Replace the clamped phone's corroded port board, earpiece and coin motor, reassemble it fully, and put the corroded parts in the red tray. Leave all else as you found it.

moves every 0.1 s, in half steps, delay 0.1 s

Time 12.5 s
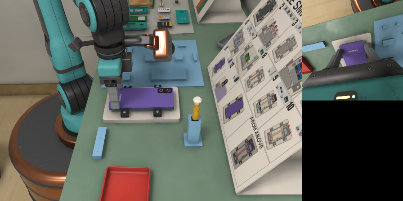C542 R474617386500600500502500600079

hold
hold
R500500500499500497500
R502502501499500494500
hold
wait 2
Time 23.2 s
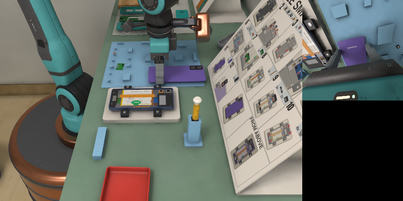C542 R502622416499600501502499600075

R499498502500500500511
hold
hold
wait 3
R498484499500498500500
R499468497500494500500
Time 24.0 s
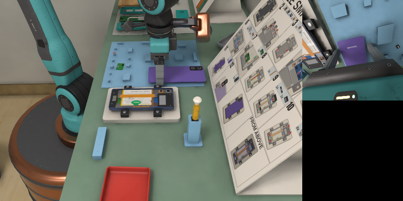C542 R502622416499600501502499600086

R504450482500478500500
R510438461500460500500
R517430435500440500500
R523424411500426500460
R527420397500418500460
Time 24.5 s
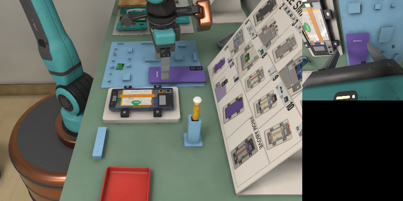C542 R504612410499600500481499598086

R528418388498412499460
R530420384498410499478
R531420383498408499500
R531422380500408500500
R532426378500408500500
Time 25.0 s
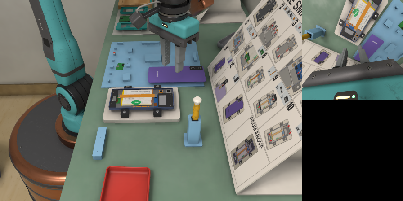C542 R510597388500600500430500571032

R533438376499410502500
R533454376497414501500
R529474386497422501500
R528490399498432499500
R521498421500450500500
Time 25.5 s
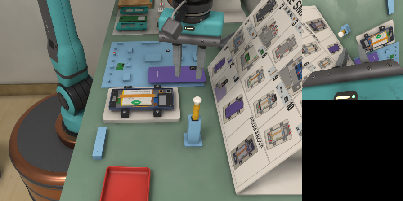C542 R517587365500600500402500521032

R517500440500468500500
R509500463
hold
hold
hold
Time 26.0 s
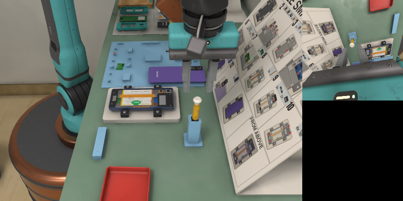C542 R519588355500600501400500503032

hold
R499498502
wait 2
R499506502499522502500
R500512500501542503500
R501520498501562503500
R499528497502566501500
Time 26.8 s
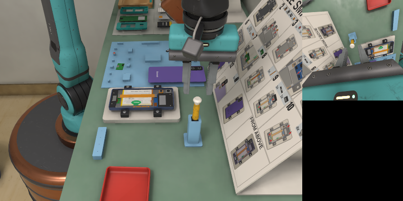C542 R519589355499600500401499515032

R498552499502550501500
R497576501502530501500
R498582503
R498568503500504500500
R498542503
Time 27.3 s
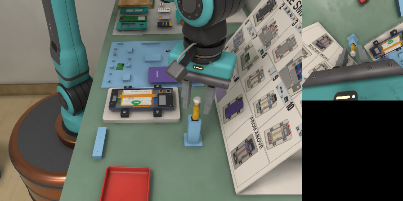C542 R519601354499600502408498540032

R498518503498500499468
hold
hold
R501498503
hold
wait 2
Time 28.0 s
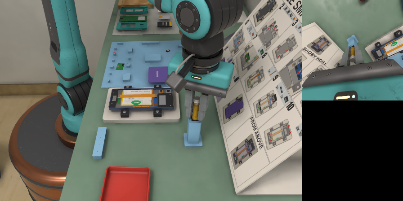C542 R519605354499600501409498540015

R499484502500538500500
R499468502500576500500
R499452502500614500500
R499444502499632497500
R497440501498642499500
R496438502498646499500
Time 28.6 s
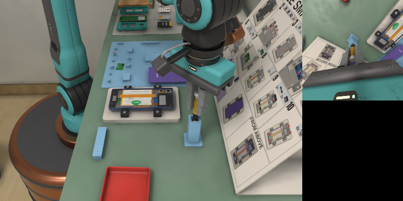C542 R519599354499600502437498578015

R496438502498648499500
R498438503498650499500
R496440507498650499500
R495442511500650500500
R490452524500650500500
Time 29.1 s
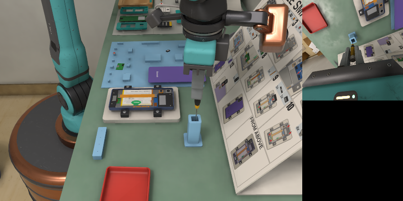C542 R519588354501600501530499595015

R485464535500648500500
R477482547499648502500
R474496552499648502500
R473504554499650502500
R473508554500650500500
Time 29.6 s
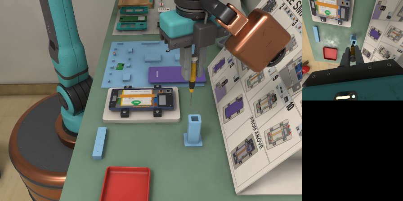C542 R516582360501600500596499527015

R476508553500650500500
R474510552502650501500
R476510553502648501500
R474514552502648501500
R476520549502648501500
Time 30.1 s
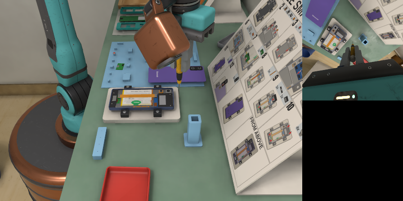C542 R511584370501600499574499433015

R479530541503650499500
R484540530503650499500
R490548520503644499500
R494548510502620501500
R497544505500590500500
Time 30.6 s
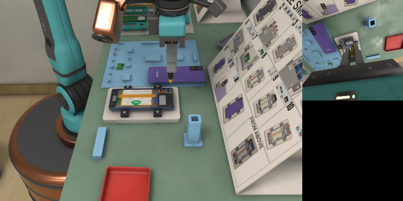C542 R508591377500600499485500401015

R499532502500554500500
hold
hold
hold
hold
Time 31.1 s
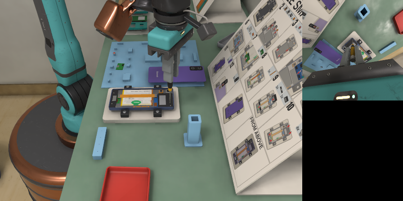C542 R508597378500600500447500415015

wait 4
R500502500500502500500
R501504498
hold
hold
R497500501
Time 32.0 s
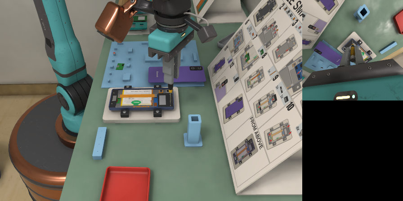C542 R508598377500600500446500416015

R497502501
R497508501
R499512502501492498500
R498510503500454500500
R500506504500410500500
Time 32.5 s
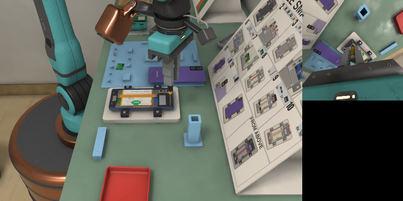C542 R508599377500600500448500415015

R500506504500374500500
R500506504500356500500
R500506504500350500500
R500506504500348500500
R500506504498348499500
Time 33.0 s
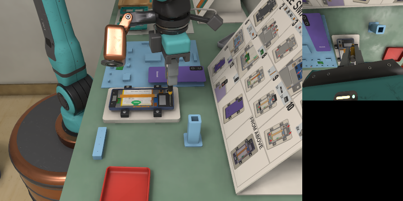C542 R508599378500600500527500404015

R500506504498348499500
R498506503498348499500
R498504503500348500500
R496504502500346500500
R496504502500346500500
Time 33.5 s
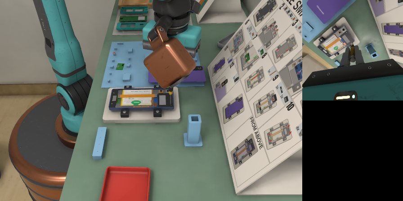C542 R508599378500600499596500472015

R496504502501346498500
R496504502501348498500
R496504502501348498500
R497504501500348500500
R497504501500348500500
